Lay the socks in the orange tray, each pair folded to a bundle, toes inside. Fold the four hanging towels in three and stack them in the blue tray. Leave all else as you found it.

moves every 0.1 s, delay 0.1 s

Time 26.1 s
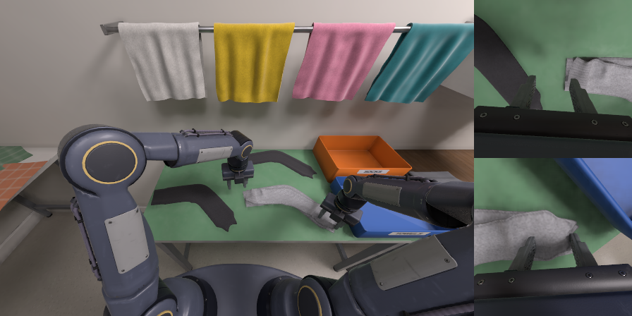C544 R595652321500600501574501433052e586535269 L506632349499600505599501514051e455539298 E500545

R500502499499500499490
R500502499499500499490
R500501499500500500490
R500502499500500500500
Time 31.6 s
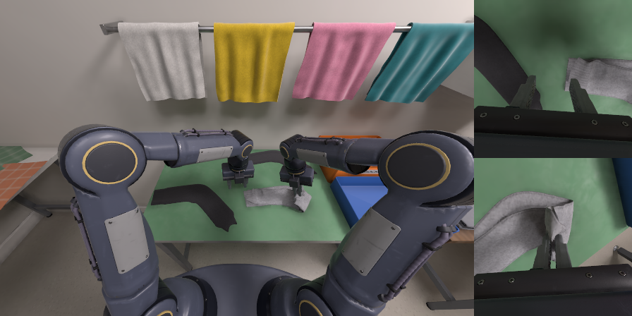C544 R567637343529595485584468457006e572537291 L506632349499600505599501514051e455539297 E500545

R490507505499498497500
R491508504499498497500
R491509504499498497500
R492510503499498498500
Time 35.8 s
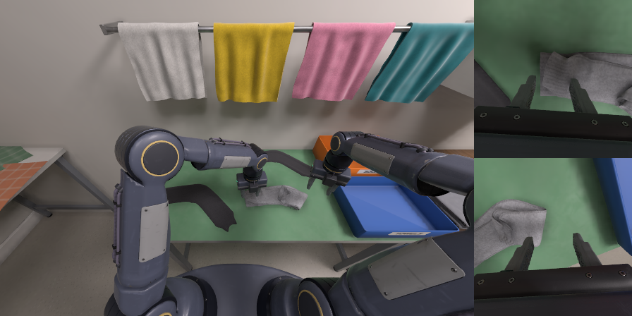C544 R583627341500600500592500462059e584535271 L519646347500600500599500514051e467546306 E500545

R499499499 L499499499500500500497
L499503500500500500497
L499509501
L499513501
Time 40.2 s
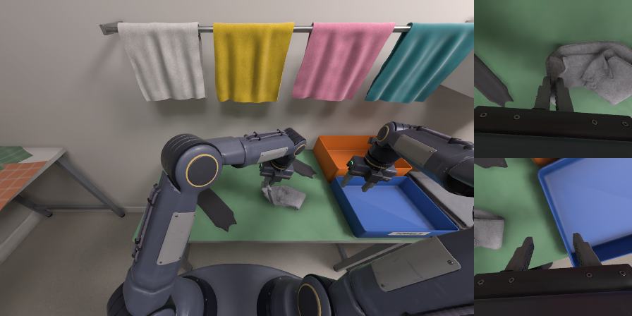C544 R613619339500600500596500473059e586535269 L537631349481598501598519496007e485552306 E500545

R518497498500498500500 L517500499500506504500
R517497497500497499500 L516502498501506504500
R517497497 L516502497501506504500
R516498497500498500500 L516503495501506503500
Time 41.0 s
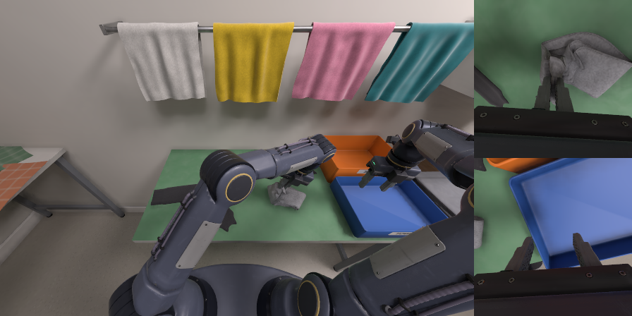C544 R627618338500600500598500480059e588537273 L551633348471595506593530480007e501562305 E500545

R507499499500498499500 L514506495501505503500
R505498499500498500500 L513506496501505503500
R504498499 L513507497501504503500
R504499499 L511508496501504503500
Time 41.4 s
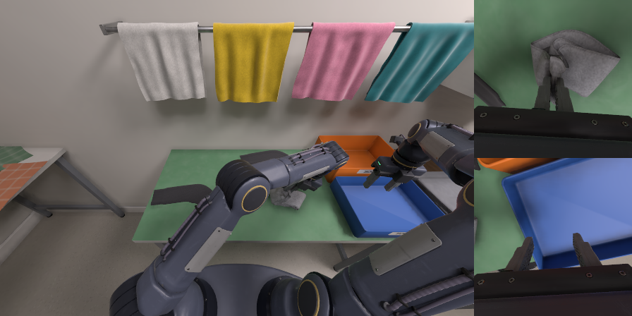C544 R631617338500600500599500483059e589538275 L557635346467594510590535473007e509568303 E500545

R503499499 L511510496501504503500
R502499499 L511511496501504503500
R502499499 L510512496501503503500
L510512496502504502500
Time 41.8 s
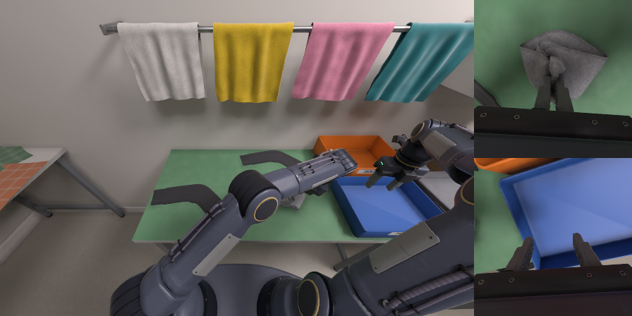C544 R633617338500600500599500483059e589538276 L563640345463592513587539469007e515574302 E500545

L509512496501504502500
R499499499 L505507497
hold
L499500499501500500500
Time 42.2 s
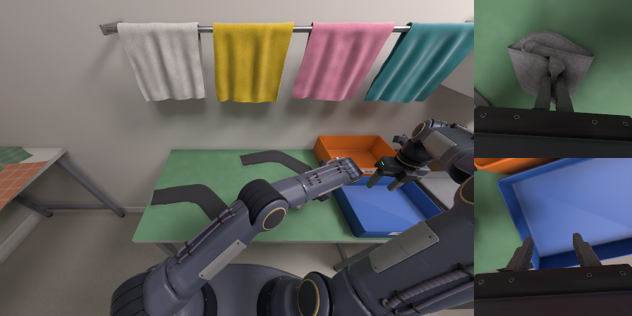C544 R633617338500600500599500483059e589538276 L566644344461591515584542466007e519580300 E500545

hold
hold
L499500499499500499500
L500503499498500496503
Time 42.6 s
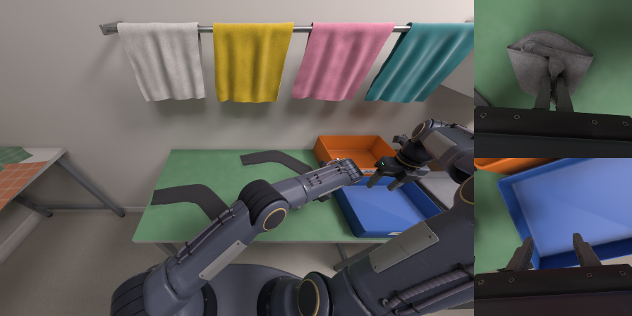C544 R633617338500600500599500483059e589538276 L566645344461591516584542466007e519580300 E500545

L501505498497500492511
L502504498497500491500
L502501498497500493519
L502501498498500495500
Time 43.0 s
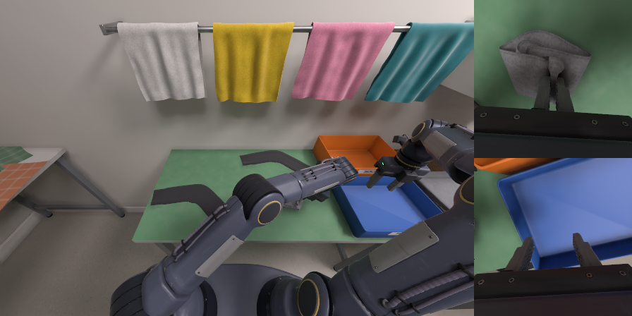C544 R633617338500600500599500483059e589538276 L567646343469594513587534465014e516576302 E500545

L503500497498500496503
L505500497498500495500
L506499497498500494503
L508500496497500493500
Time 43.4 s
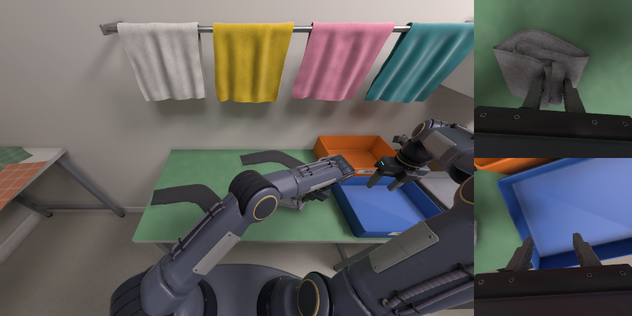C544 R633617338500600500599500483059e589538276 L569647343475596510589527464029e514575303 E500545

L510500494497500493500
L513500493497500493500
L514499493498500493500
L513499494497500493500
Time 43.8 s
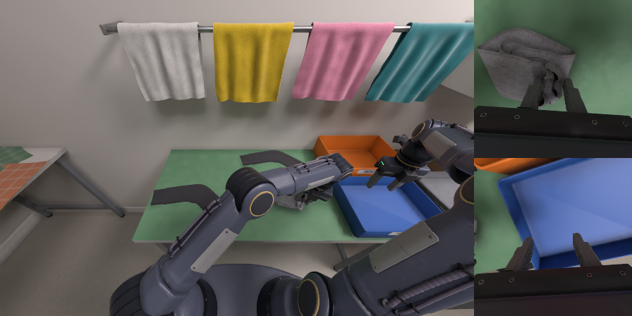C544 R633617338500600500599500483059e589538276 L573647341485599506591516463032e513574305 E500545

L510498494497500493503e495501506
L506492496498499494500
L502484498498498495504
L501477498498498495500
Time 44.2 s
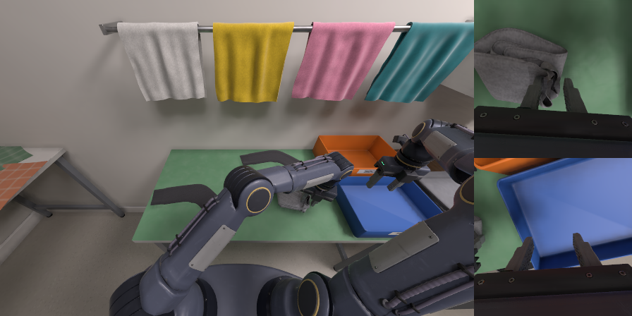C544 R633617338500600500599500483059e589538276 L578646339494600502593507463035e511574306 E500545

L499474499499497495500
L493476500499496497500
L484480502499495499504
L472484506500494500500
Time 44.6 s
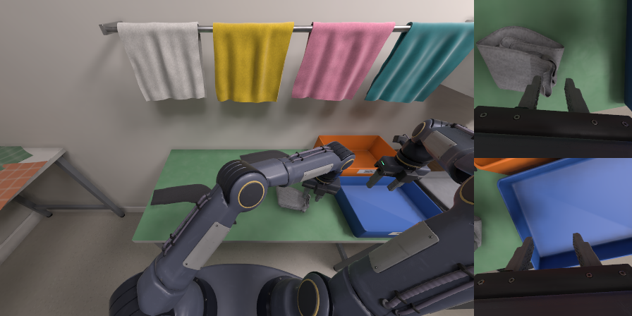C544 R633617338500600500599500483059e589538276 L578636339500600500594500467036e507568306 E500545

L461483508500494500500
L453484509500494500500
L449486511500494500504
L449488511500494500500
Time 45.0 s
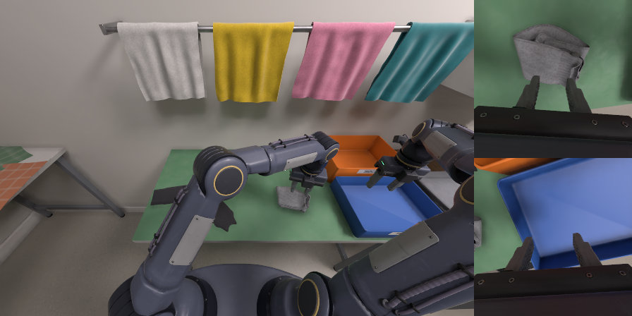C544 R633617338500600500599500483059e589538276 L563630342500600500597500475040e494558307 E500545

L451489511500494500500
L454491510500494501500
L456492510500494501500
L458493510500494500500
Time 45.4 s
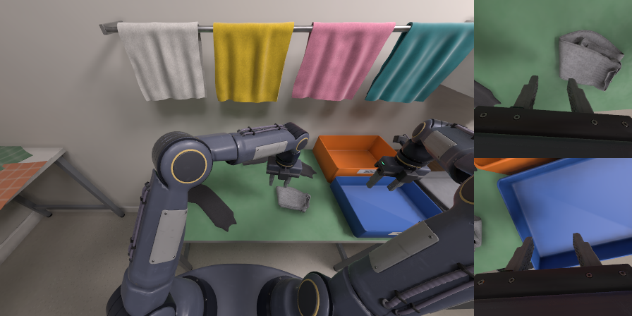C544 R633617338500600500599500483059e590538276 L543626347500600500599500484044e478549306 E500545

L458493511500494500500
L457494512500494500500e471493499
L458495512500494500500
L457497512500494501500
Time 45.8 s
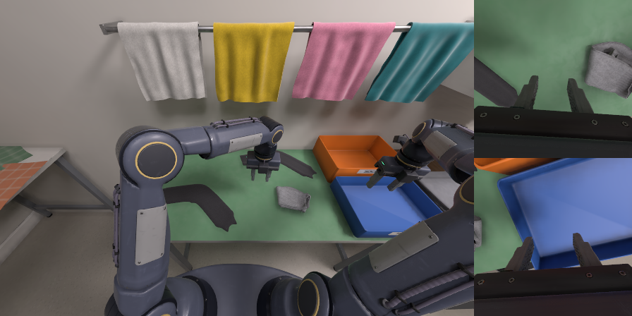C544 R633617338500600500599500483059e590538276 L526623352500600500600500492044e466544305 E500545

L460498511500495501500
L474498507500496500500
hold
hold
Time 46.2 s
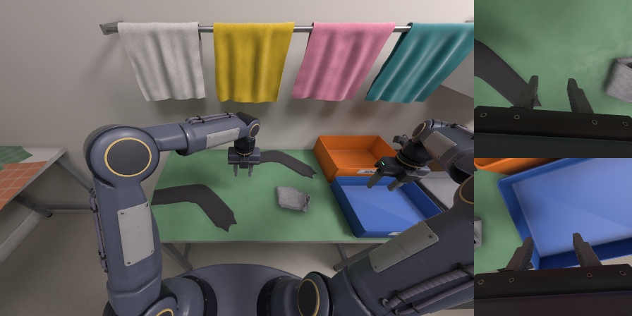C544 R633617338500600500599500483059e590538276 L511622356500600500600500500044e457543303 E500545

hold
R477499505502504499497 L500502508502499500500
R455499512504507499495 L502505517504498500500
R445498516505509498500 L502508522505497500500
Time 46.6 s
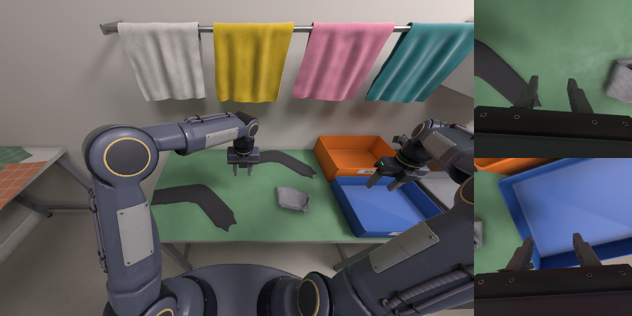C544 R630618338500600501598500481059e589538275 L511623358500600501600500501044e457543303 E500545

R449499517505509499500 L503508522505497500500
R455500518505509499500 L503508522505497500500
R459500520505509499496 L503508523505497500500
R465500521505509499500 L503509525505497500500
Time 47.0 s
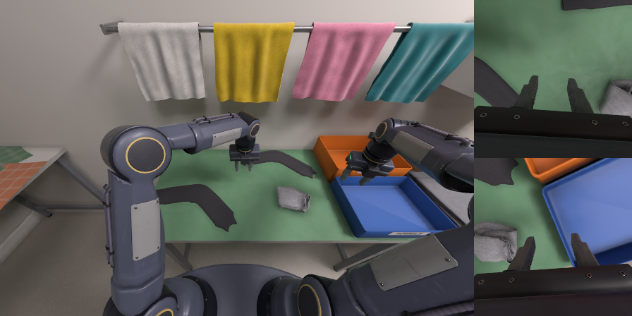C544 R610618346503600508595499468054e586535270 L512626367499600508600500505044e461546307 E500545

R471500523505509499500 L504510526505497500500
R478503525505509498500 L504511527505497501500
R482508528505509497496 L504511529506497501500
R485514531505509497500 L505512531506497500500
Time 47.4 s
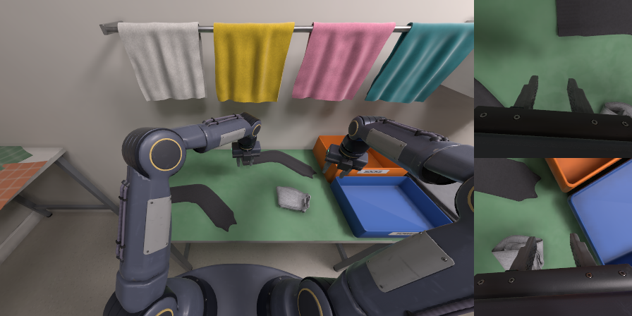C544 R598618356507599514590500456050e584535274 L514631378498599514600501509044e466551313 E500545

R486518534505508497500 L505512532505496500500
R489522535506508497500 L505514532505496500500
R491524533506509497500 L504514531505496501500
R494524530506509497500 L503513528506497501500
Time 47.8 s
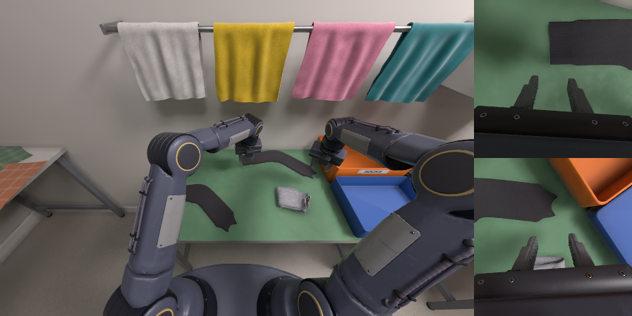C544 R592626369513597519584499445046e581538286 L516636391497598521599500515044e472559319 E500545

R496522526505508497497 L503512523505497500500
R499521520504506497500 L503510518504498500500
R501519515503503498500 L502510515503498500500
R503519513502502498500 L501510513503499500500
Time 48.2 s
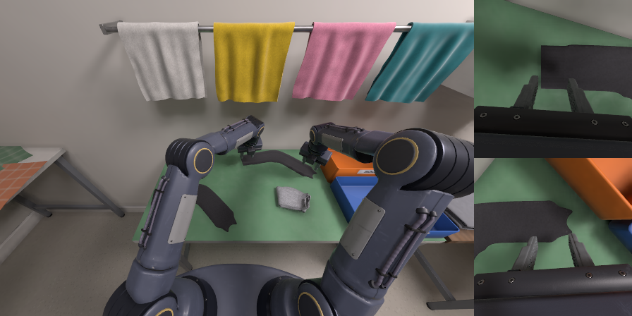C544 R591636381520595524577500436046e577542298 L518642402495596527598500519044e478566323 E500545

R505519511 L501510511502499500500
R507519509501502499500 L501508508502499500500
R509518506502502499500 L500507505
R506510503 L500504503
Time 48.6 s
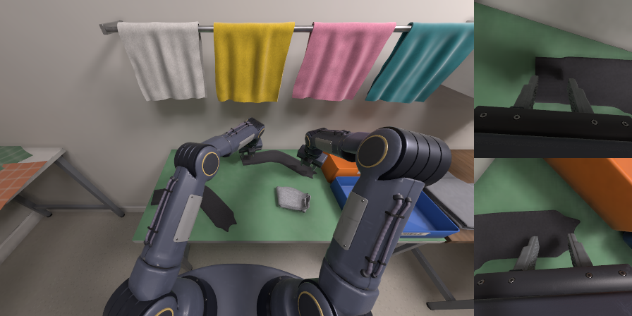C544 R593644386522594525575500434043e575547305 L519646407494595529598500521044e480572326 E500545

R502503500 L499501500501500500500
hold
hold
R499503500 L500504500
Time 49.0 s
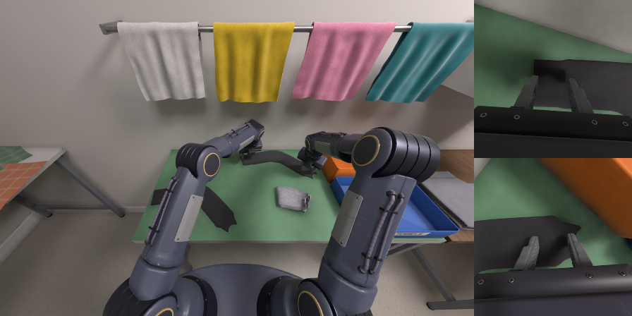C544 R595647387523594526574500433043e575548307 L519647408494595530598500521044e480572326 E500545

R499507500 L499508500
R499509500 L499510500
R499508500 L499508499
R499505499 L499505499
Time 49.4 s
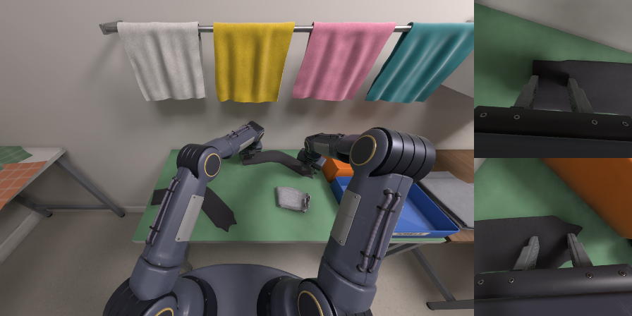C544 R594650387523594526574500433043e575549308 L519650408494595530598500521044e481573326 E500545

hold
hold
R499500499500500500490 L499501499500500500490
R499500499499500500490 L499501499500500500490
R499500499499500500490 L499500499500500500490
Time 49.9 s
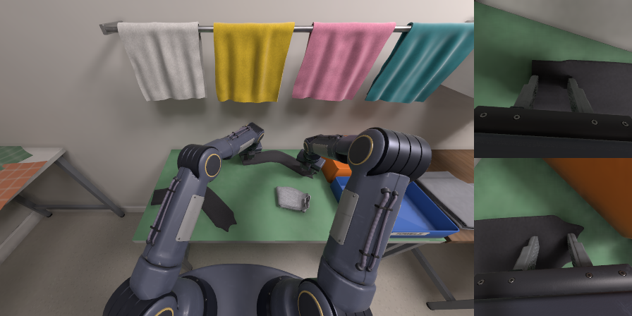C544 R594651387523594526574501433043e575549309 L519651408494595531598500521044e481574327 E500545

hold
R500500499
hold
R500500499500500500495 L500501499500500500494
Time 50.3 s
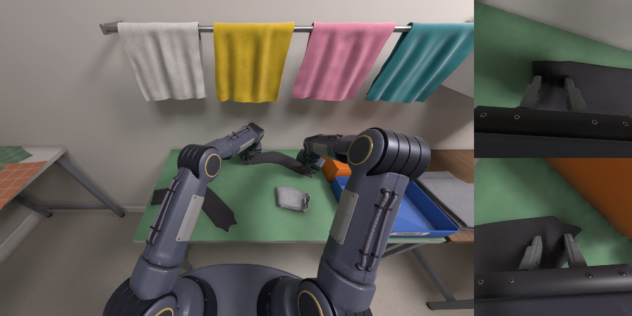C544 R594651387523594525574500433033e575550309 L519651408494595531598500521034e481574327 E500545

R499500499
R499500500500500500490 L500500499500500500494
hold
R499500500500500500490 L501501499500500500494
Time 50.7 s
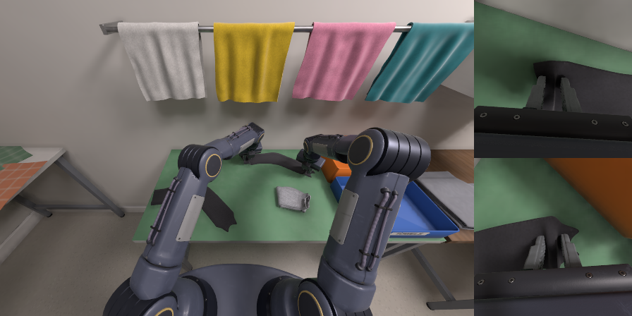C544 R594651388522594525574500433024e575550309 L519651408493595531598500521022e481574327 E500545

R498500500
R498500500500500499497 L501500500500500500494
hold
R499500500500500500496 L501501499500500500497
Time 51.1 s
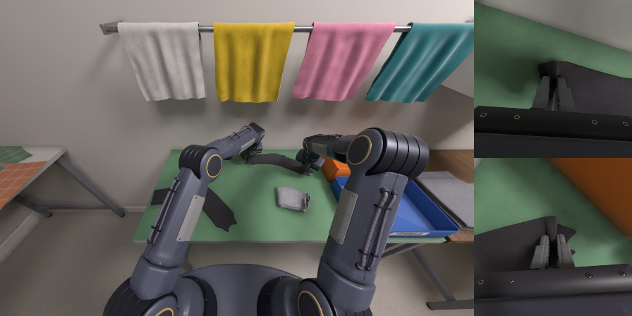C544 R594651388523594526574500433012e575550309 L519651408493595531598500521011e481574327 E500545

R498500500
L501501499
R498500500500500500495 L500501499500500500495
hold
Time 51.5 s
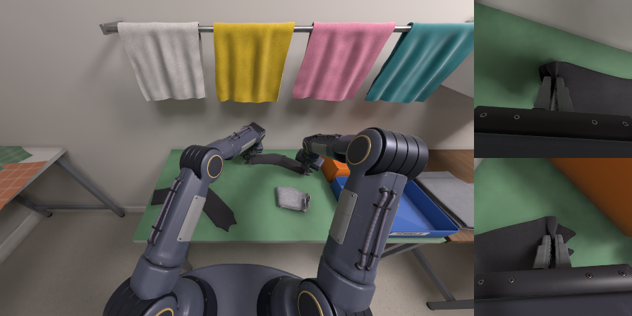C544 R593651388523594526574500433003e575550310 L520651408493595531598500521003e482575327 E500545

hold
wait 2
R499492497 L499493497
R498485495 L498485494
R497480492 L497479491
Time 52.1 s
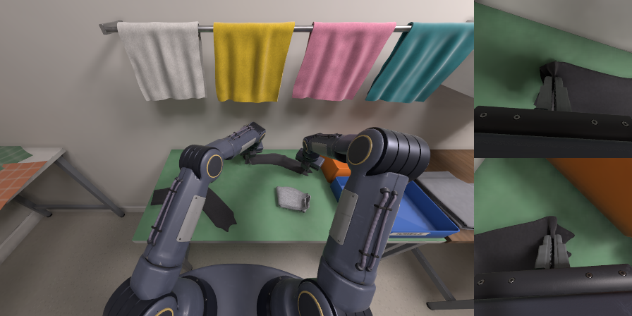C544 R593650387523594525574500433003e575549309 L520650408493595531598500521003e482574326 E500545

R496479490 L496479489
R495480488 L495480488
R494481487 L494481487
R491480485 L491480485e486482492
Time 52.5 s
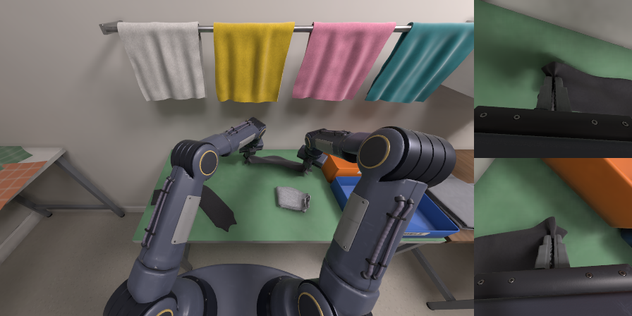C544 R592642384523594526574501433003e575545303 L519641404493595531598500521003e479567323 E500545

R487479482 L487479482499501500500e482479489
R481478478 L480478479
R475478474500501500500 L475478476
R470479472 L470479474500500500500
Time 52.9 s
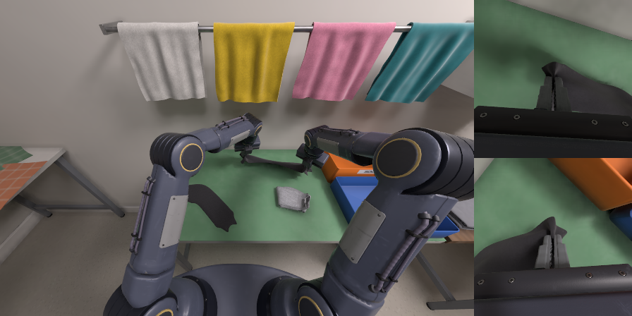C544 R586633376523594526574501433003e574540294 L513633396494595530598500520003e473558318 E500545

R467482472 L466482474
R465486473 L464486475500501500500
R465491474499501500500 L464491477
R464495476 L464495479
